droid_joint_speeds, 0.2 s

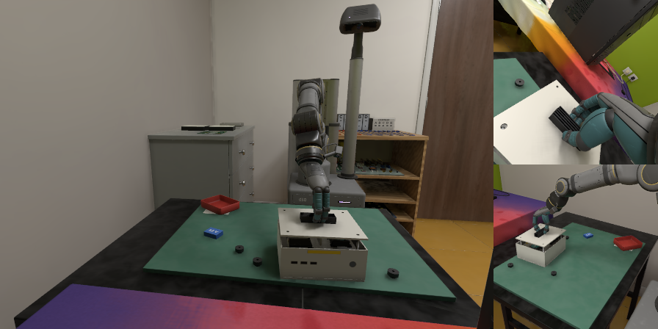R joints 13 32 10 82 7 31 -20, 623 -19 782, -1 0 -100, 99 14 -1, 17, tips 13 25 104, 20 54 105, 5 54 105. Torso joints 337. Base. Camera 1182 -65 1010, -96 -19 -21, -20 98 0

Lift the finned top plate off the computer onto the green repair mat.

[0.42, -0.37, 0.22, 0.25, 0.25, 0.22, -0.51, 0.98, -0.005, -0.005, 0.004, 0.000, 0.000, 0.000, 0.000, 0.000, 0.000, 0.000, 0.000, 0.000, 0.00]
